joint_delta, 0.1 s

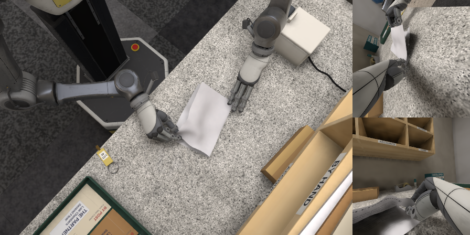R joints -3 19 -49 98 -74 -61 135, 521 -116 37, 78 23 -58, 56 -66 50, 0, tips 17 43 132, 18 58 134, 7 48 68, -11 47 60. L joints 79 53 -128 95 -25 -3 74, 591 192 13, 34 18 -92, -6 98 17, 39, tips 31 -105 101, 29 -155 105, 5 -166 110, -19 -157 105. Torso joints 849. Camera 623 -233 953, -15 17 -97, 75 66 -1

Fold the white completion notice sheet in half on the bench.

R490461515503523472527500t500505498i501495498m500500500r500500500 L500500500500500500500499t500501501i501501501r500500500
